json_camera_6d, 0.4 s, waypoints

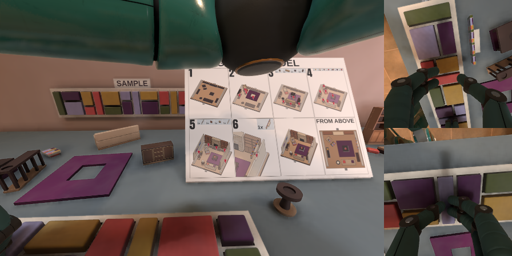R -229 136 144, -1 94 35, -100 0 -1, 2, tips 0 -13 146, 12 8 146, -12 5 146. L -433 80 139, 0 94 35, 20 -34 92, 31, tips 0 24 145, 12 -23 146, -12 -24 146. Base. Camera 227, 0 -94 -33
{"right": {"position": [-0.229, 0.136, 0.144], "rotation": [0.012, 0.346, -0.938, -1.000, -0.003, -0.014], "gripper": 0.002, "thumb": [0.000, -0.013, 0.146], "index": [0.012, 0.008, 0.146], "middle": [-0.012, 0.005, 0.146]}, "left": {"position": [-0.433, 0.080, 0.139], "rotation": [-0.979, -0.075, 0.188, 0.203, -0.343, 0.917], "gripper": 0.031, "thumb": [0.000, 0.024, 0.145], "index": [0.012, -0.023, 0.146], "middle": [-0.012, -0.024, 0.146]}, "base": [0.000, 0.000, 0.000]}

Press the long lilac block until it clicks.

{"right": {"position": [-0.227, 0.149, 0.148], "rotation": [0.011, 0.354, -0.935, -1.000, 0.005, -0.010], "gripper": 0.000, "thumb": [0.000, -0.005, 0.143], "index": [0.012, 0.004, 0.145], "middle": [-0.012, 0.002, 0.145]}, "left": {"position": [-0.434, 0.080, 0.140], "rotation": [-0.979, -0.074, 0.188, 0.202, -0.343, 0.917], "gripper": 0.030, "thumb": [0.000, 0.025, 0.145], "index": [0.012, -0.024, 0.146], "middle": [-0.012, -0.024, 0.146]}, "base": [0.000, 0.000, 0.001]}
